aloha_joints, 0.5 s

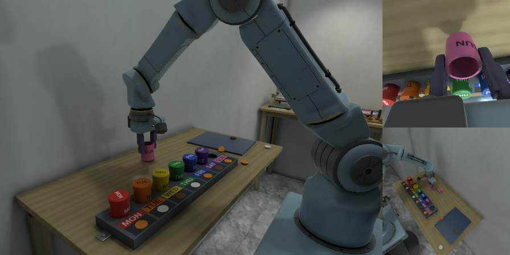R joints -35 34 -29 102 6 57 -19, 553 129 84, 1 0 -100, 0 -100 0, 39. Torso joints 482. Base. Camera 73 586 343, 54 -79 -28, -82 -57 3
[-0.618, 0.600, -0.514, 1.773, 0.106, 0.999, -0.337, 0.54, 0.482, 0.000, 0.000, 0.000]

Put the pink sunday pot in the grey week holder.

[-0.508, 0.387, -0.562, 2.034, 0.039, 0.919, -0.468, 0.45, 0.482, 0.000, 0.000, 0.000]
